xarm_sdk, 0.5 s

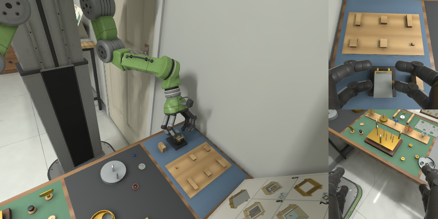R 255 -445 139, 61 28 -74, 46 -89 5, 126, tips 18 -74 147, 18 74 147, -18 74 147, -18 -74 147. L 514 242 62, 56 -6 -83, -10 -100 0, 34, tips 18 25 130, 18 -25 130, -18 -25 131, -18 25 130. Base. Camera 768 -153 527, -54 58 -61, 66 74 12
right.set_servo_cartesian([255.1, -444.9, 138.9, 176.2, -42.4, 30.2])
right.set_gripper_position(850)
right.move_thumb(18.4, -73.8, 146.7)
right.move_index(18.4, 73.6, 146.7)
right.move_middle(-18.4, 73.6, 146.7)
right.move_ring(-18.4, -73.7, 146.7)
left.set_servo_cartesian([514.2, 242.4, 62.0, 179.7, -34.0, -5.4])
left.set_gripper_position(228)
left.move_thumb(18.4, 25.0, 130.4)
left.move_index(18.4, -24.8, 130.5)
left.move_middle(-18.4, -25.0, 130.7)
left.move_ring(-18.4, 24.7, 130.5)
base.move(0.0, 0.0, 0.0)

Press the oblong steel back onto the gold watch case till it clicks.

right.set_servo_cartesian([254.7, -444.9, 139.0, 176.2, -42.3, 30.2])
left.set_servo_cartesian([507.9, 243.2, 64.4, 179.8, -41.8, -5.4])
left.set_gripper_position(231)
left.move_index(18.4, -24.9, 130.4)
left.move_middle(-18.4, -24.6, 130.1)
left.move_ring(-18.4, 25.5, 130.3)
base.move(-0.1, 0.0, 0.0)
